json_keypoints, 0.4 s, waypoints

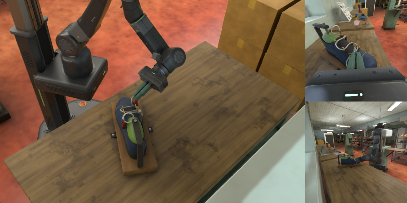R 456 -272 112, -43 -85 -30, -89 45 0, 3. Camera 699 -1028 946, -16 66 -74, 96 27 3
{"arm": {"points": [508.0, -170.0, 148.0, 466.5, -277.2, 111.7, 445.8, -266.7, 111.8]}}

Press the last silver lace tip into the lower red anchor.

{"arm": {"points": [510.2, -165.3, 140.1, 467.8, -271.7, 103.0, 449.7, -262.6, 103.0]}}
